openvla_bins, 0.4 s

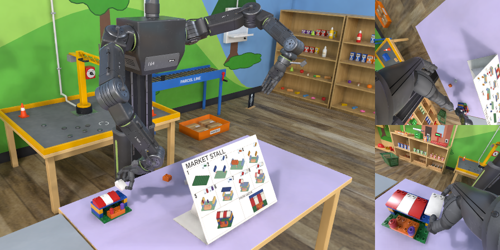R -263 249 1440, -39 92 5, -65 -31 69, 28, tips 13 12 91, 13 68 92, 5 37 54, -8 34 49, -17 30 49. L 364 -166 1575, -59 75 -30, 1 -37 -93, 81, tips 13 10 103, 18 -89 104, 3 -90 105, -11 -90 102, -24 -88 86. Base. Camera 865, 3 -93 -37

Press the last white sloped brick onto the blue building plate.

128 138 132 128 127 128 39 128 128 128 128 128 128 128 128 128 128 128 128 128 128 128 128 128 128 128 128 128 255 128 128 128 128 128 128 128 128 128 128 128 128 128 128 128 128 128 128
